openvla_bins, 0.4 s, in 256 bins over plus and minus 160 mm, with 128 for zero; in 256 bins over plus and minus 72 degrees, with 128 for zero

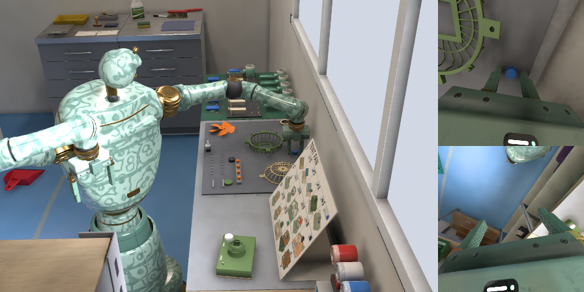R -375 130 1460, 3 86 51, 72 -37 59, 110. L 331 24 2104, 4 86 52, 100 -3 -2, 40. Base. Camera 1113, -3 -86 -50

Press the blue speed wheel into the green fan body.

128 128 128 128 128 128 255 128 128 128 128 128 128 0 128 128 128
